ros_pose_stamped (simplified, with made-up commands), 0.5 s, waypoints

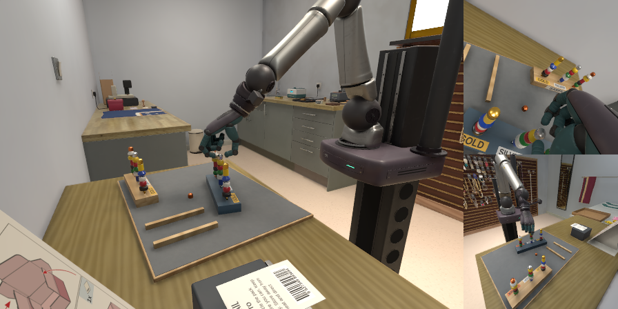R 552 31 120, -1 0 -100, 98 -21 -1, 12, tips 17 28 106, 17 66 108, 6 43 74, -10 40 66, -21 39 60. Base. Camera 704 667 334, -27 -92 -30, -96 29 -2
pose: {position: {x: 0.5516, y: 0.0307, z: 0.1204}, orientation: {x: -0.778, y: -0.628, z: 0.005, w: 0.001}}
gripper: {position: 0.0118}
thumb: {thumb_x: 0.0174, thumb_y: 0.0280, thumb_z: 0.1063}
index: {index_x: 0.0174, index_y: 0.0665, index_z: 0.1078}
middle: {middle_x: 0.0061, middle_y: 0.0432, middle_z: 0.0742}
ring: {ring_x: -0.0099, ring_y: 0.0403, ring_z: 0.0661}
little: {little_x: -0.0210, little_y: 0.0389, little_z: 0.0597}
base: {forward: 0.0000, left: 0.0000, turn_left: 0.000}

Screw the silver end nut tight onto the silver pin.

pose: {position: {x: 0.5539, y: 0.0301, z: 0.1201}, orientation: {x: -0.529, y: -0.849, z: 0.001, w: -0.001}}
thumb: {thumb_x: 0.0174, thumb_y: 0.0273, thumb_z: 0.1065}
index: {index_x: 0.0172, index_y: 0.0667, index_z: 0.1077}
middle: {middle_x: 0.0060, middle_y: 0.0433, middle_z: 0.0744}
ring: {ring_x: -0.0099, ring_y: 0.0404, ring_z: 0.0655}
little: {little_x: -0.0207, little_y: 0.0388, little_z: 0.0597}
